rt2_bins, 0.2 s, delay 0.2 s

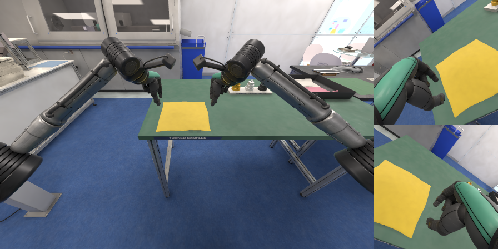R 629 -101 145, 14 10 -99, 99 -3 14, 16, tips 15 25 124, 15 69 125, 7 44 74, -10 40 66, -21 39 59. L 625 107 151, 14 -10 -99, -99 2 -14, 17, tips 15 -24 124, 15 -69 125, 6 -43 74, -10 -40 66, -21 -39 60. Base. Head 0 28. Camera 191 0 395, 75 0 -66, 0 -100 0

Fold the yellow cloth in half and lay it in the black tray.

0 122 130 116 128 122 130 122 128 119 128 128 136 128 128 128 128 128 128 128 128 128 128 122 130 115 128 122 130 122 129 137 128 128 119 128 128 128 128 128 128 128 128 128 128 128 128 128 128 128
